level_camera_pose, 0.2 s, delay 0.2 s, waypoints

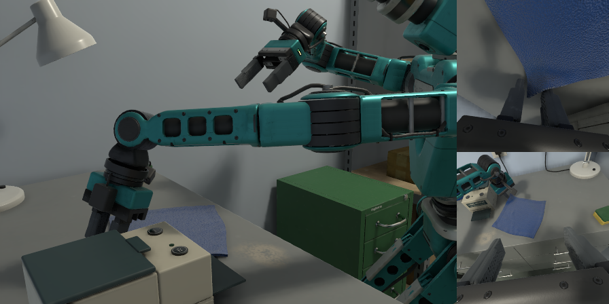R 56 104 970, -67 58 -47, -57 0 82, 92. L -219 333 633, -34 92 -19, 85 22 -48, 28. Camera 1161, -1 26 97, 100 3 0
R514526493433558453443500582092 L445583408466592481585522452028

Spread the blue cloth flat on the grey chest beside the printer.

R514526493433558453443501582092 L445576408466592481585522453033
